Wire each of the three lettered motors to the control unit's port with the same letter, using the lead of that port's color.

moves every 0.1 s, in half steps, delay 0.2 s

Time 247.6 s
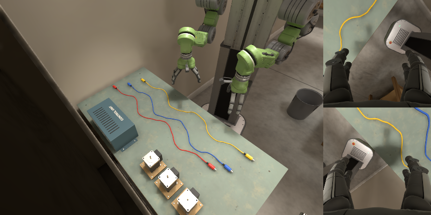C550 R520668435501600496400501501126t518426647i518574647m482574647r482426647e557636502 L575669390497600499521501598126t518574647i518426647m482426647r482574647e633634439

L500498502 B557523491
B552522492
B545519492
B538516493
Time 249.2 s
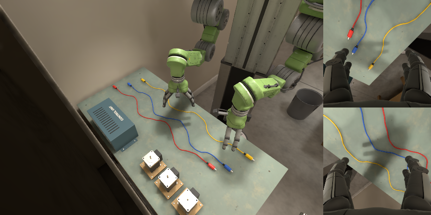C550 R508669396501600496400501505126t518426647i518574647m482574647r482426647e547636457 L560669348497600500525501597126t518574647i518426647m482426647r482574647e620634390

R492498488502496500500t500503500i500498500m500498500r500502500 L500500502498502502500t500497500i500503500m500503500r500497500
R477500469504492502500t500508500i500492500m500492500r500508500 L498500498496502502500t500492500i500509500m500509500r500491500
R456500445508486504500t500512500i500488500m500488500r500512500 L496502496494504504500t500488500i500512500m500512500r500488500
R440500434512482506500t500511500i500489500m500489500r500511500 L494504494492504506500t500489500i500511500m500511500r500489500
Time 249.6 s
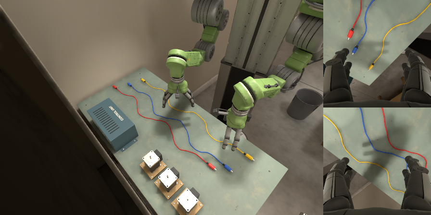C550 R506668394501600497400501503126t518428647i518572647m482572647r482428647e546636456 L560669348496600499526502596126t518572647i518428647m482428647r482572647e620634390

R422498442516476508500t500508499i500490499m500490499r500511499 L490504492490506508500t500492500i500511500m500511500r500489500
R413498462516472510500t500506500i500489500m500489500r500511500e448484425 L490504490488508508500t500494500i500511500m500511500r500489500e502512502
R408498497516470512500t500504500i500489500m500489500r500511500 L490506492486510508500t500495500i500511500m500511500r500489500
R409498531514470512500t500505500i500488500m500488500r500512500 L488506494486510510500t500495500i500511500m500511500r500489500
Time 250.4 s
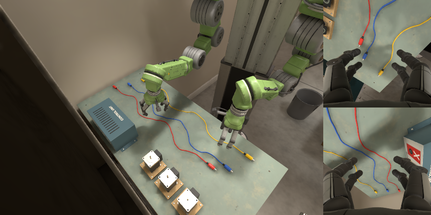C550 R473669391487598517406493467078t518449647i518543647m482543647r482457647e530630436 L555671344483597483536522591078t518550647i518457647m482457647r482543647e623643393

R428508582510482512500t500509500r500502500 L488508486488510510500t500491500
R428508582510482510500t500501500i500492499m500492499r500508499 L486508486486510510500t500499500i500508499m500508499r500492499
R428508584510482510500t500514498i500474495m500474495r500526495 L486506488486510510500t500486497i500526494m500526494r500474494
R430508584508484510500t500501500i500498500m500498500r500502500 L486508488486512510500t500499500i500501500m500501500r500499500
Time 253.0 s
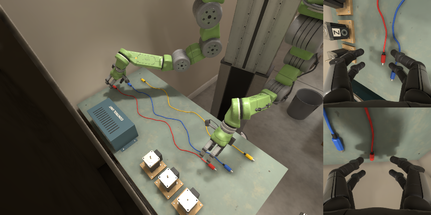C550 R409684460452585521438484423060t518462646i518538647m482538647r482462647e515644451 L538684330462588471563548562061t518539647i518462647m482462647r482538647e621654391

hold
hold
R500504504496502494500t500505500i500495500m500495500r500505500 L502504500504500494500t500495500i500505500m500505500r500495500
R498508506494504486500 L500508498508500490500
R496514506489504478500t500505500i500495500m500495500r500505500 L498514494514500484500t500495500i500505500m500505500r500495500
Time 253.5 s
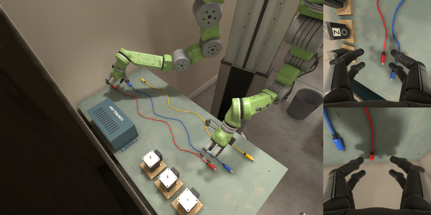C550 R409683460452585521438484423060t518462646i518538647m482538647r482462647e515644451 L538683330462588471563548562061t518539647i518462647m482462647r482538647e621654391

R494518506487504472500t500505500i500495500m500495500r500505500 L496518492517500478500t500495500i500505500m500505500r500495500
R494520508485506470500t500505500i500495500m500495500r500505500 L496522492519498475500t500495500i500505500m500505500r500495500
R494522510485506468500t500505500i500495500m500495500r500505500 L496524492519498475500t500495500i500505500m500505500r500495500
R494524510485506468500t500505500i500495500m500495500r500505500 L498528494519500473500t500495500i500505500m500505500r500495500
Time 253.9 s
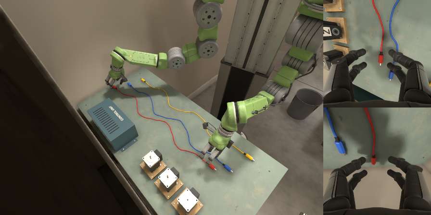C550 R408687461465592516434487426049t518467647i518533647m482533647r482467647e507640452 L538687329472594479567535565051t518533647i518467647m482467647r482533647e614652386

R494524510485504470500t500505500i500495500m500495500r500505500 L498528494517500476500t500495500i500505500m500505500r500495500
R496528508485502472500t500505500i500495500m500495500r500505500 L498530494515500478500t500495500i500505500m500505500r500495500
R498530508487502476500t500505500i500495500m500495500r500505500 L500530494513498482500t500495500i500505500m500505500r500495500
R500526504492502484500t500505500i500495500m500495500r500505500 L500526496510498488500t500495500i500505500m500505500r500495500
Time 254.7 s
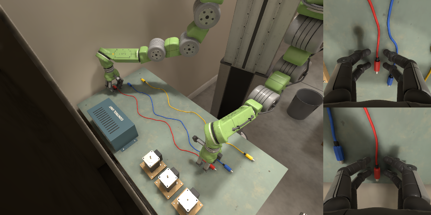C550 R407699463500600500428500431025t518480647i518521647m482521647r482478647e484628457 L536699327500600500571500570027t518520647i518478647m482478647r482522647e598646374

Rt500505500i500495500m500495500r500505500 Lt500495500i500505500m500505500r500495500
Rt500505500i500495500m500495500r500505500 Lt500495500i500505500m500505500r500495500
Rt500505500i500495500m500495500r500505500 Lt500495500i500505500m500505500r500495500
Rt500505500i500495500m500498500r500502500 Lt500495500i500505500m500506500r500494500
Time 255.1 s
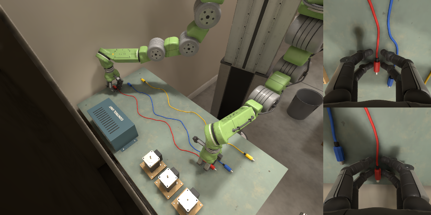C550 R407699463500600500428500431014t518486646i518516647m482516647r482484647e483628457 L537699327500600500571500570015t518514647i518484647m482484647r482516647e598646374

R502500500t500505500i500495500m500500499r500500499 Lt500495500i500506500m500501500r500499500
Rt500505500i500495500m500500499r500500499 Lt500495500i500506500m500500499r500500499
Rt500505500i500494500 Lt500495500i500506500r500500499
Rt500506500 Lt500494499i500507499
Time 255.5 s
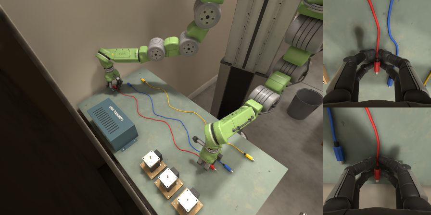C550 R407699463500600500428500431003t518492647i518511647m482515647r482485647e483628457 L537699327500600500571500570003t518508647i518489647m482486648r482514648e598646374

Rt500508496i500489495m500491497r500509497 Lt500497498i500504498m500503499r500497499
Rt500523487i500469481m500471485r500529485 Lt500483491i500524487m500523490r500477490
Rt500534476i500454464m500456470r500544470 Lt500471481i500540471m500540475r500460475
Rt500537472i500450457m500452464r500547464 Lt500463472i500549457m500548462r500451462
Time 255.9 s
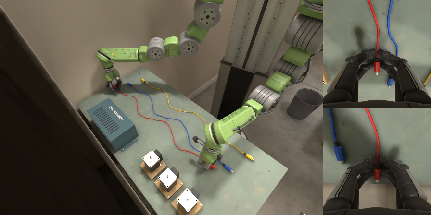C550 R407699463500600500428500431001t518493648i518510648m482515646r482487646e483628457 L537699327500600500571500570001t518508648i518490648m482485647r482515647e598646374

Ri500450458 Li500549458m500547463r500452463
Lt500464473
R504498500r500545466 L502498502t500465474
R504490500502494502500 L502490502496504504500
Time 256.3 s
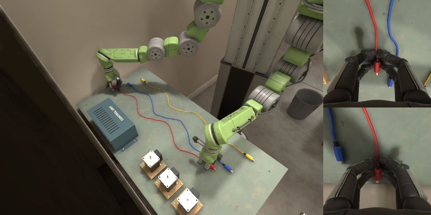C550 R407699463500600500428500431000t518494647i518510647m482514646r482489645e483628457 L537699327500600500571500570000t518506646i518491647m482488646r482513646e598647374

R504478498504488506500 L502478502490510508500
R506462492506482510500 L500466504484518512500
R512452486508476512500 L498458506480522517500
R515450474508472512500 L496456508480526517500
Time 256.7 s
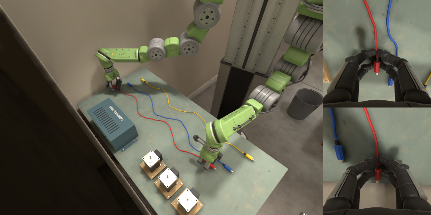C550 R407697463499600501431500428000t518494647i518510647m482514646r482489645e485629457 L536697327497600497574504568000t518506646i518491647m482488646r482513646e600647375

R517452466508470510500 L492456510480530517500
R519458457506468508500 L484462512480532515500
R521464451504466508500 L480466515480532515500
R524468445504468508500e539498481 L476468517482532512500e512506512
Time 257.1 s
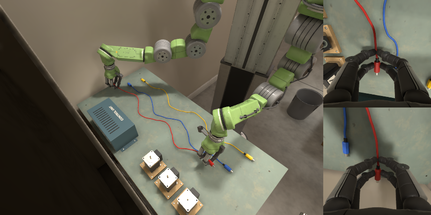C550 R409688459490599506445500416000t518494647i518510647m482514646r482489645e492630453 L535689329484598485583521551000t518505646i518491647m482488646r482513646e606648381

R528470441504468508500 L476470517482534510500
R532474437502466506500 L475474519482534510500
R538478435500466506500 L475478521484534508500
R542482435500466504500 L471480523486536508500
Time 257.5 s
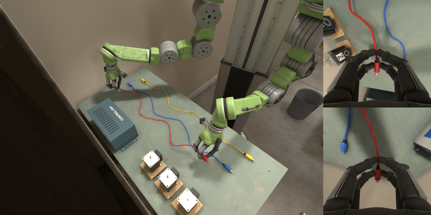C550 R413681448482598506467500406000t518494647i518510647m482514646r482489645e500630449 L529682332471593477590534527000t518505646i518491647m482488646r482513646e609650384

R548488435500466502500 L469482523488538506500
R554492436500466500500 L469490527490538502500
R560498438500466498500 L469492527492538500500
R566502440500466498500 L469498529494538498500
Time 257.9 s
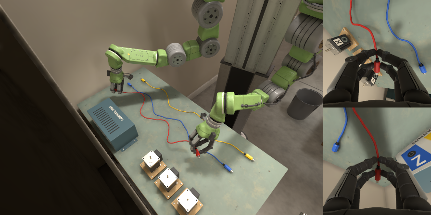C550 R421677434478598502491500400000t519494647i518510647m482514646r482489645e509632446 L523678336461589477591540500000t518505646i518491647m482488646r482513646e610650385

R572506440500468496500 L469504531494538494500
R576510442500468494500 L469510531496538488500
R578514444500468492500t500536473 L471516531498536484500
R579518446500468492500e536526499 L471518529498534482500e458476489
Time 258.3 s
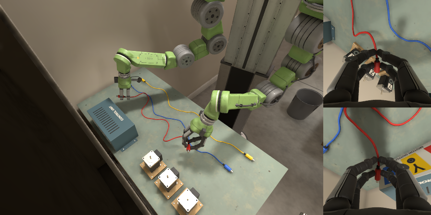C550 R434678421479598497515501401000t519494647i518510647m482514646r482489645e519634445 L515678342457589483588538473000t519505646i518491647m482488646r482513646e607650385

R577520448502468492500e518526500 L471520527497532480500e454470489
R569520448504468490500e522512497 L471522521499532476500e472484493
R559522448504468490500 L468522513499530476500
R547524451504468490500 L466522505501530472500
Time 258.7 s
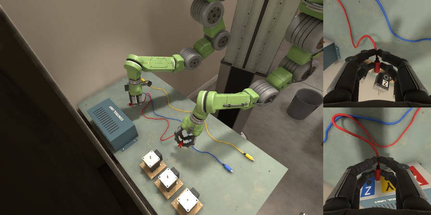C550 R450682409485599494537500407000t519494647i518510648m482514646r482489645e527638445 L509682348466594491583525450000t519505646i518491647m482488646r482513646e598645382

R533522453506470490500 L466520497501528472500
R515520458506472490500 L470520491503526472500
R503520462506474490500 L472518489503522474500
R495514472506480492500 L478512489501516480500
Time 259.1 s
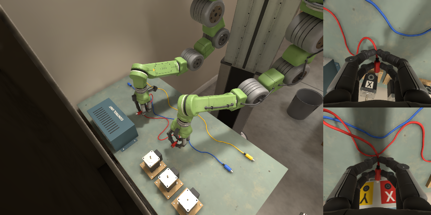C550 R460686399493600496557500418000t519494647i518510648m482514646r482489645e528638442 L502687350483599497574510433000t519505646i518491647m482488646r482513646e584639378

R494508482504486494500 L486506490502512486500
R496502494502492498500
L502498498500502498500
hold
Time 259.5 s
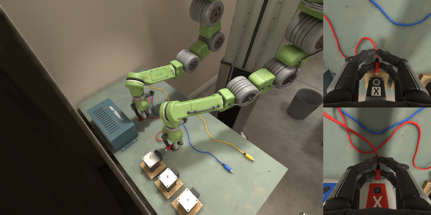C550 R459690393500600500569500427000t519495647i518510648m482514646r482489645e522636437 L497690348499600500566501425000t519505646i518491647m482488646r482513646e571631374

hold
hold
hold
R496498496 L498498496
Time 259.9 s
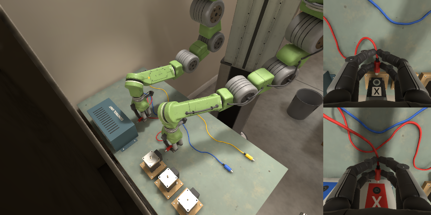C550 R459690393500600500570500429000t519495647i518510648m482514646r482489645e522636437 L497690347500600500565500424000t519505646i518491647m482488646r482513646e570630373

R492498490 L494496492
R490496488 L492494490
R490498490 L490496490
R490496490 L490498490
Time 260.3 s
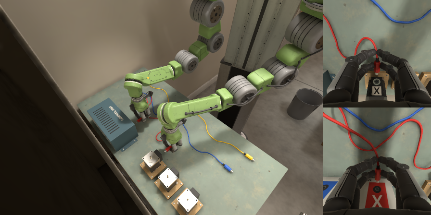C550 R458690392500600500570500428000t519495647i518510648m482514646r482489645e521636436 L496690346500600500565500424000t519505646i518491647m482488646r482513646e569630373

R490496490 L492496490
R490496490 L492496490
R490496490 L492496490
R492498490 L492498490
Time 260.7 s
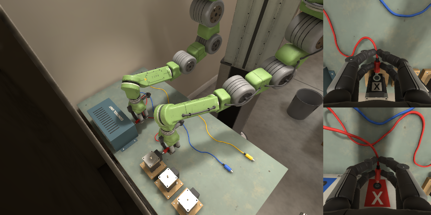C550 R455690389500600500570500428000t519495646i518510648m482514646r482489645e518635434 L494690344500600500565500424000t519505646i518491647m482488646r482513646e566628371

R492498490i500450457 L492498490498500502500
R492496490 L492498490
R490494490 L490496490
R490496490 L490496488
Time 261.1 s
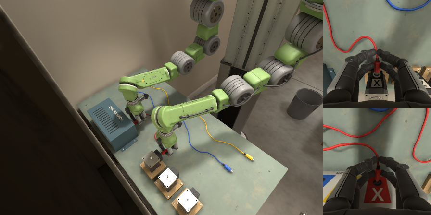C550 R453690387500600500570500428000t519495646i518510648m482514646r482489645e515635432 L491690342500600500565500424000t519505646i518491647m482488646r482513646e564626370

R488496488 L488496486
R484496486 L484496484m500546464
R482496483 L481496481500500502500
R480498483 L479496479
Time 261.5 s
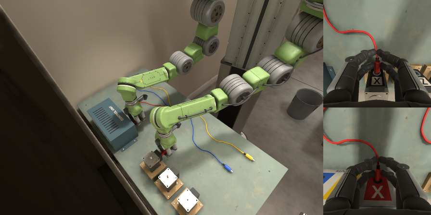C550 R451690386500600500570500428000t519495646i518510648m482514646r482489645e513634430 L490690341500600500565500424000t519505646i518491647m482488646r482513646e562625369

R479496481498500502500 L479496481
R477498481 L479498481
hold
L479498481
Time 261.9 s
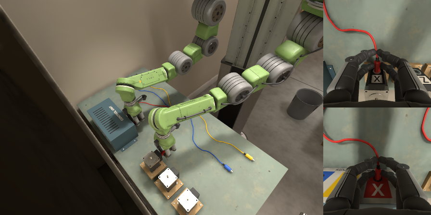C550 R451689385501600500570500428000t519495646i518510648m482514646r482489645e511633429 L489689340501600501565500424000t519505646i518491647m482488646r482513646e559622367

hold
R480498483
R488498488 L488498486
R496498496 L496498494
R502498500 L502498500
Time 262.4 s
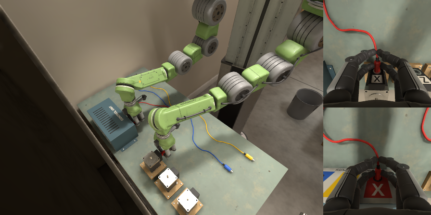C550 R451689385501600500570499428000t519495646i518510648m482514646r482489645e511633428 L489689340501600501565500424000t519505646i518491647m482488646r482513646e558622367

R506498504 L506498504
L508498502
L506498502
hold
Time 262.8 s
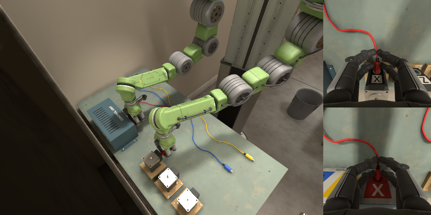C550 R451689386500600500570500428000t519495646i518510648m482514646r482489645e513634430 L489689341500600500565500424000t519505646i518491647m482488646r482513646e562625368

Lr500453463
hold
hold
R506498504
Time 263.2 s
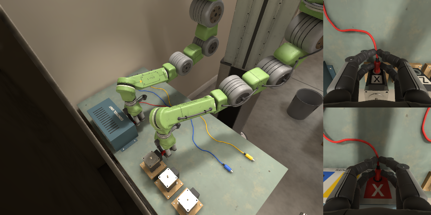C550 R451689386500600500570500428000t519495646i518510648m482514646r482489645e514634431 L490689341500600500565500424000t519505646i518491647m482488646r482513646e562625369

R508496506
hold
hold
Rt500535474i500450458m500453465r500544466 L506496504t500466475i500548460m500546465r500453464
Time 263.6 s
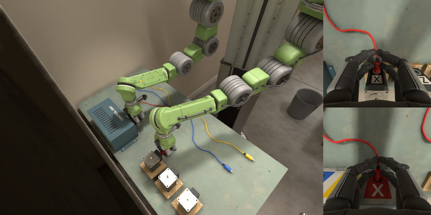C550 R451689386500600500570500428000t519495646i518510648m482514646r482489645e514634431 L490689341500600500565500424000t519505646i518491647m482488646r482513646e563625369

R508496506t500522485i500463474m500465479r500532480 L506494504t500479485i500535475m500533478r500466478
R508494506t500493498i500496494m500495496r500502497 Lt500507498i500503495m500503496r500496496
R508490506t500472500i500522499m500519501r500478501 L508490504t500528500i500476499m500479500r500520500
R506476510498502500500t500468501i500528499m500523501r500474501 L512474506500498502500t500531501i500470500m500474501r500524500
R502460516496506502500t500472501i500530501m500526501r500473501 L518458504500494504500t500527501i500469501m500473501r500526500
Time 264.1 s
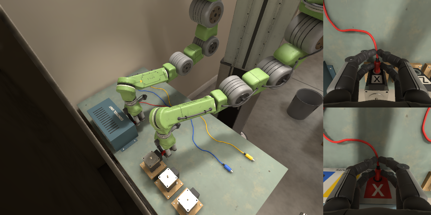C550 R451689386500600500570500428000t519493646i518510647m482514646r482488645e514634431 L490689341500600500565500424000t519508646i518491646m482488646r482514646e563625369

R487442530492512508500t500490500i500514500m500512500r500487500 L532448499500486512500t500510500i500486500m500487501r500512500
R471436545488520512500t500499500i500504500m500503500r500497500 L548448495502478518500t500501500i500497500m500497500r500503500
R460436555486526514500m500498500 L558456492503472522500
R456444561484528516500t500502500i500499500 L558464490501470524500t500498500m500502500
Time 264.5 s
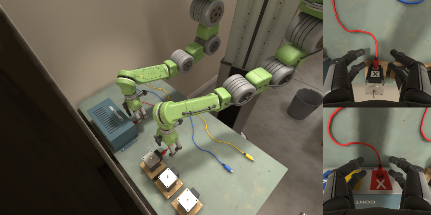C550 R450682389498600497567499425060t519461646i518537646m482538647r482462646e516633434 L493682341496600500569503427060t519538646i518462646m482462646r482538646e567627370

R452454561485528518500 L558474490499470524500
R450460561487530520500 L558480490499470524500
R452464559487530522500 L558486490499470524500
R452466561489530522500 L560488488497468522500
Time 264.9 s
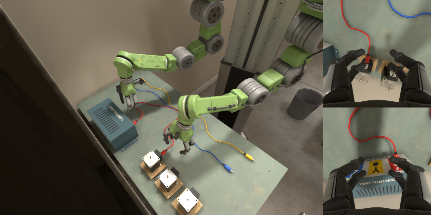C550 R440670401485598487551497414057t519464646i518537646m482536647r482464646e517633440 L504674339479598498580516443057t519536646i518464646m482463646r482537646e584635373

R456470563491530520500 L562492490497468520500
R460474565491532520500 L564494490496466518500
R470480567491534518500 L566498490498466516500
R476482569492534516500 L566500490500464514500
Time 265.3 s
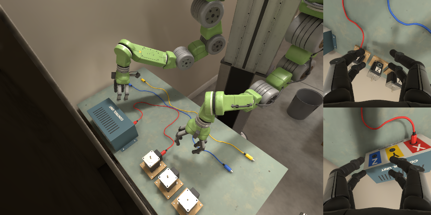C550 R429663414467593484532495406057t519464646i518537646m482536647r482464646e517636444 L515671337464593489587529461057t519536646i518464646m482463646r482536646e599644379

R486488572492534512500 L566506490502462510500
R496496574492536510500 L566508490504462508500
R508504576492538506500 L564512492506464508500
R520510577492538502500 L564514492508464506500
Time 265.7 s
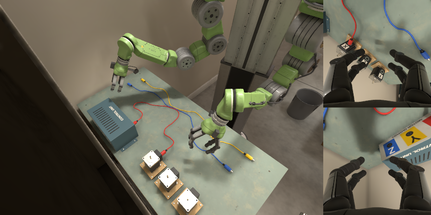C550 R423660428454588488510491401057t519464646i518537646m482536647r482464646e520640448 L528671335459589479591539484057t519536646i518464646m482463646r482536646e612649386

R532516577490536498500 L560516492512464506500
R540524575488536496500 L560518492514464506500
R542530571486536494500 L556518492514464506500
R542536569486536494500 L554520495512464506500
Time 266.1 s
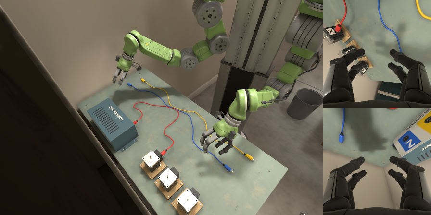C550 R427662446450586495481483403057t519464646i518537646m482536647r482464646e528644452 L542675332461588474589544514057t519536646i518464646m482464646r482536646e623652393

R540546565488536496500 L550524493512464506500
R534556561490536498500 L548528493510464506500
R523568549490534498500 L538530491508464506500
R515576538492532498500 L528534489506466506500
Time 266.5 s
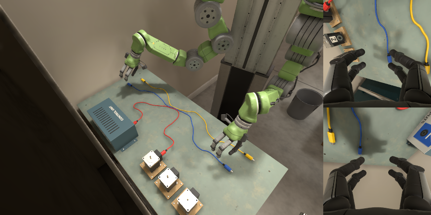C550 R435670459451587498459476412057t519464646i518537646m482536647r482464646e535647453 L552679331463589473581545537057t519536646i518464646m482464646r482536646e627653397

R505566524496524500500 L516530490504472504500
R500548510500514500500 L506524492502482502500
R498524502500506500500 L500514496500490500500
hold
